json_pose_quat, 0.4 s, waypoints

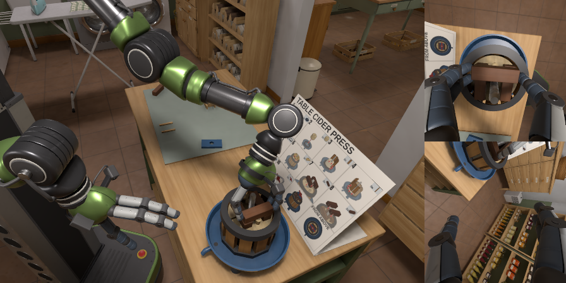R 458 -171 295, 76 10 -64, 63 9 77, 126, tips 0 -75 146, 12 74 147, -12 74 147. L 653 7 192, 13 -17 -98, -79 -61 0, 77, tips 0 47 146, 12 -46 147, -12 -46 147. Base. Camera 639 -407 773, -18 72 -67, 97 25 1
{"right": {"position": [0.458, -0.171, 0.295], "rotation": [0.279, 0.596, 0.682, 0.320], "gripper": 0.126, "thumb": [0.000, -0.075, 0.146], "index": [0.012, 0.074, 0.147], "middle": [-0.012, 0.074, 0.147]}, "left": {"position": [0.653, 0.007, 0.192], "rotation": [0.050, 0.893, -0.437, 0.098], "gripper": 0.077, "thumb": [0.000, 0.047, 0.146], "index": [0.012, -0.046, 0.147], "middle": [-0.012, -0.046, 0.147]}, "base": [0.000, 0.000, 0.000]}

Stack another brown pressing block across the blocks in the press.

{"right": {"position": [0.458, -0.170, 0.295]}, "left": {"position": [0.653, 0.007, 0.191], "rotation": [0.046, 0.892, -0.439, 0.093], "gripper": 0.095, "thumb": [0.000, 0.058, 0.146], "index": [0.012, -0.057, 0.147], "middle": [-0.012, -0.057, 0.147]}}
